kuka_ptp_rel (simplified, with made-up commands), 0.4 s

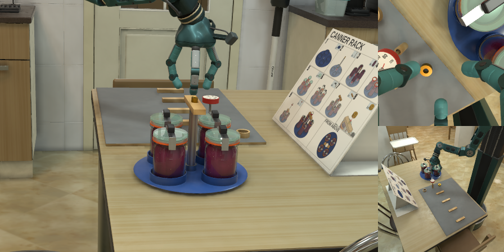R joints 51 9 91 35 -80 118, 372 -263 158, 0 -1 -100, -98 -19 0, 58, tips 0 -38 153, 32 19 153, -32 19 153. Torso joints 825. Base. Camera -172 -1592 509, 36 88 -30, 93 -36 5

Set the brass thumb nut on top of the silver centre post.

PTP_REL {A1 -4.60, A2 -5.51, A3 -4.59, A4 2.57, A5 5.20, A6 -10.08}
GRIP(58.7)
